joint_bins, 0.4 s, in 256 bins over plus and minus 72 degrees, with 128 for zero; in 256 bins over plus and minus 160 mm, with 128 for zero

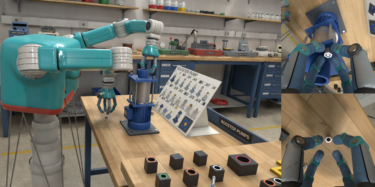R joints 100 10 -91 101 90 -71 0, 293 68 43, 0 0 -100, -34 94 0, 28, tips 0 -21 123, 20 0 123, 0 21 123, -20 0 123. L joints 112 34 -83 73 -59 86 100, 487 20 270, -8 -16 -98, 79 60 -16, 20, tips 0 16 123, 17 0 123, 0 -17 123, -17 0 123. Torso joints 347. Base. Camera 387 -1174 498, 6 96 -27, 100 -4 7

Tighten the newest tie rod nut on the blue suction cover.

128 128 128 128 128 128 128 57 128 128 128 128 128 128 128 128 128 128 128 128 133 127 119 128 133 124 168 20 128 125 128 123 128 128 128 128 128 131 128 128 129 128 128 128
